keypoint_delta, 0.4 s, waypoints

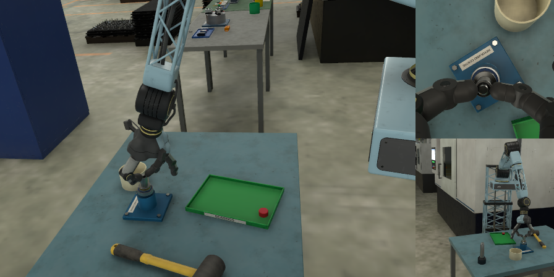R -245 625 932, -30 94 18, 69 8 72, 14, tips 0 -21 158, 30 95 176, 0 17 159, -30 97 176. Camera 1591, -4 48 88, 100 9 0

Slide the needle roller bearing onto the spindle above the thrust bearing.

R500503500497499496504500503t500497500i500500500m500501500r500500500
